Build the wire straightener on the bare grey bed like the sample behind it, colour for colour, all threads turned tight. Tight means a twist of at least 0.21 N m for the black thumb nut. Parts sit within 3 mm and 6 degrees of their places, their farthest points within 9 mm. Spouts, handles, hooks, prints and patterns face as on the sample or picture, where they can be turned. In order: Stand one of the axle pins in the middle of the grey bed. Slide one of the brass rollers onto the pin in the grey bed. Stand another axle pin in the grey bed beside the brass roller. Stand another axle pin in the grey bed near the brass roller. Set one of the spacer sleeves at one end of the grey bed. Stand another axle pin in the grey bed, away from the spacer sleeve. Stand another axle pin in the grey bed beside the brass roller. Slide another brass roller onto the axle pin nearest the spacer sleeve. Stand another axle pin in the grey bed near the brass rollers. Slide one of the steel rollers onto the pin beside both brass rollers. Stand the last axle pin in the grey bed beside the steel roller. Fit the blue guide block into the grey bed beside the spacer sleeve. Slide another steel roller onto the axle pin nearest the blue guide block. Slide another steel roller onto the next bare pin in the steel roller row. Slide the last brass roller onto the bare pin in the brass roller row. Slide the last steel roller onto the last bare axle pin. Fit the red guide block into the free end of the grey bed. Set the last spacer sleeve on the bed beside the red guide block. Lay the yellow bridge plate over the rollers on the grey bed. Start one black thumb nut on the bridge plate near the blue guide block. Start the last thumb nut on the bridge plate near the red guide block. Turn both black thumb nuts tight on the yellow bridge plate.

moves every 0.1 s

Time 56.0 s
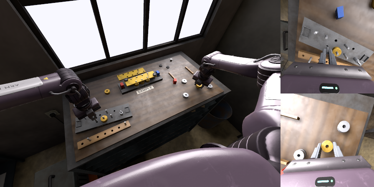C553 R608659390524594525571501430037e599556308 L434646319499600500578501562008e389548267

L499499498
hold
hold
hold
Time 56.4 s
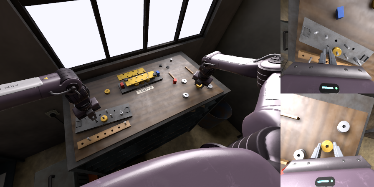C553 R608659390524594525571501430037e599556308 L434646319499600500578501562008e389548267

L500503498500500499500
L499507498
L499507498
L499506499
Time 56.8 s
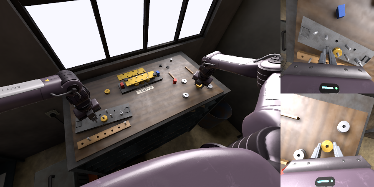C553 R608659390524594525571500430037e599556308 L434649319500600500578500563008e389550267

L499506499
L499507499
L500506498
L500505498
